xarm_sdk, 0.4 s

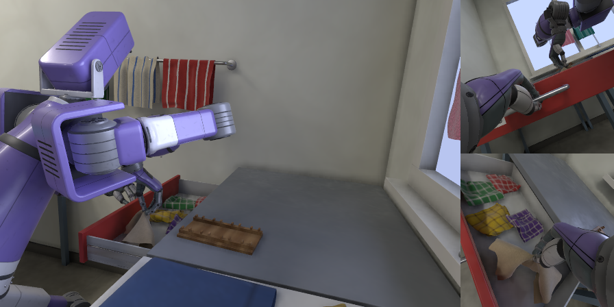R 323 -21 773, -14 11 -98, 82 -54 -18, 0, tips 14 47 122, 20 59 126, 3 56 124, -12 54 120. L 403 177 697, 5 -78 -62, -26 59 -77, 0, tips 13 -45 123, 20 -55 125, 4 -51 124, -12 -48 120. Base. Camera -189 -773 1157, 76 62 -21, 64 -76 6
right.set_servo_cartesian([322.6, -20.8, 773.5, -169.9, -1.0, 56.3])
right.set_gripper_position(0)
right.move_thumb(14.2, 47.3, 122.3)
right.move_index(20.1, 59.0, 125.8)
right.move_middle(3.5, 56.3, 124.2)
right.move_ring(-11.8, 53.7, 120.0)
left.set_servo_cartesian([403.5, 177.2, 697.1, -128.9, -10.0, -168.0])
left.set_gripper_position(0)
left.move_thumb(13.5, -45.0, 122.8)
left.move_index(20.5, -54.8, 125.0)
left.move_middle(4.5, -50.8, 123.7)
left.move_ring(-11.7, -48.3, 120.4)
base.move(0.0, 0.0, 0.0)

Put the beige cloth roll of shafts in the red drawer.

right.set_servo_cartesian([314.9, -21.8, 766.8, -170.0, -1.1, 56.3])
right.move_thumb(18.8, 70.0, 110.4)
right.move_index(19.6, 39.8, 117.8)
right.move_middle(4.2, 50.4, 121.3)
right.move_ring(-11.8, 53.5, 119.9)
left.set_servo_cartesian([403.3, 178.1, 698.5, -128.9, -10.0, -168.1])
left.move_thumb(11.8, -59.2, 116.7)
left.move_index(20.7, -46.3, 122.0)
left.move_middle(4.7, -47.8, 122.2)
left.move_ring(-11.7, -48.1, 120.3)
base.move(0.1, 0.0, 0.0)
